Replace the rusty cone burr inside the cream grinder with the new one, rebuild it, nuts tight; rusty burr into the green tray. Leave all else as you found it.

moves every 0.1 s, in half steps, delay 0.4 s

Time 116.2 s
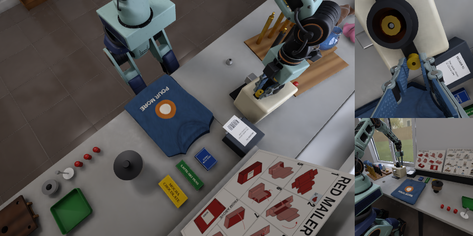C569 R572640329500600500543500410022e509532377

R500500498500380500500
R498500498500382500500
R498500498500382500500
R499500496500380500500e479508468
R499498496500384500500
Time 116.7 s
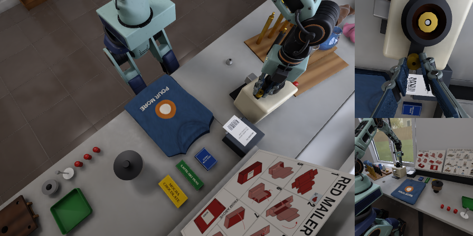C569 R572640329500600500591500458022e505532372

R499498496500382502500
R499500496498380502500
R499500496498380500500
R497500495500382502500e480516471
R497500493500382502500
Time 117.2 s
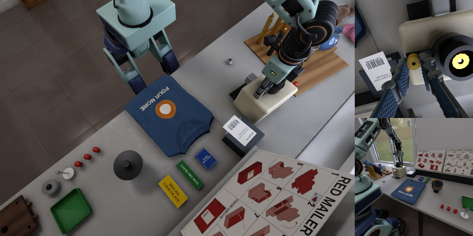C569 R573640330501600501570499571022e500533365

R497500493500380502500
R497500493498380500500
R497500493498384500500
R497500493498382502500e484520473
R497500491498382502500
